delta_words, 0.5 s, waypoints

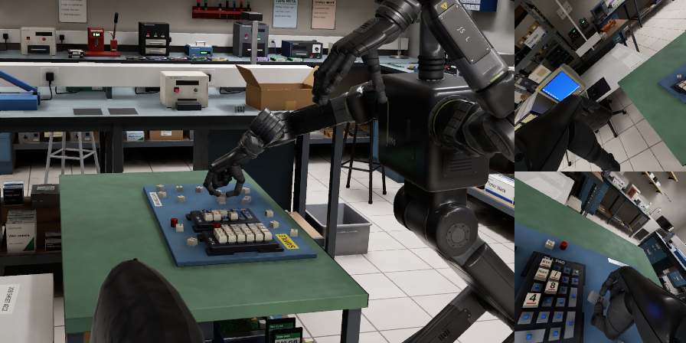R -67 536 1785, -1 100 -1, -98 0 18, 5, tips 18 32 107, 18 60 108, 6 45 63, -10 41 57, -21 41 51. L 167 177 1222, 0 100 0, 96 0 27, 96, tips 15 12 123, 21 -106 124, 4 -106 125, -13 -107 122, -28 -104 102. Base. Camera 589, 1 25 97, 100 -4 0

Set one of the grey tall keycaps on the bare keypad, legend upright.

R right 30 up 6 near 23 cw 43 tipright 1 close 5t500506497i501493496m500500500r499502499l500501499 L right 0 B500500500
